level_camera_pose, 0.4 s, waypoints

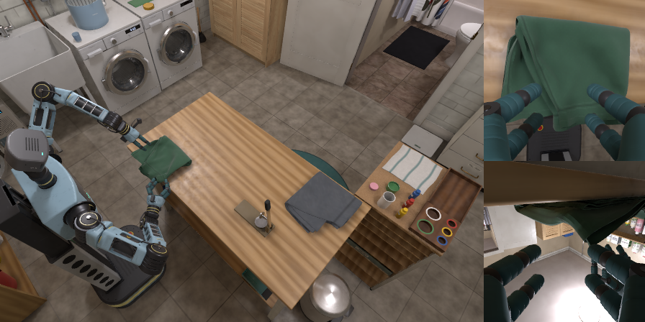R -410 1269 743, 11 -8 99, -99 2 11, 47, tips 19 -32 131, 19 32 131, -19 31 131, -19 -31 131. L -510 1183 927, 37 92 11, 69 -19 -70, 46, tips 19 31 131, 19 -31 131, -19 -32 131, -19 31 131. Base. Camera 1334, 0 82 57, 100 -1 0
R398817436511492599401502511047t500500500i500500500m500500500r500500500 L373796482537592511569481430046t500500500i500500500m500500500r500500500 B500500500

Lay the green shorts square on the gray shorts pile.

R399816431511491599401502511048r500501500 Lm500499501
